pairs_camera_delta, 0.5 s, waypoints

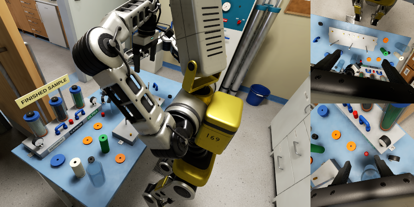R -270 -36 879, -45 81 36, -56 -58 59, 62. L -41 -164 648, -8 75 66, -47 55 -69, 110. Base. Camera 717, 8 -75 -66

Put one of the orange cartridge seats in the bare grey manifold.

R: position x=-46 y=+113 z=-16 rotation rx=+0.5 ry=-5.1 rz=-4.4 | L: position x=+0 y=+0 z=+0 | base forward=+0 left=+0 turn_left=+0.0
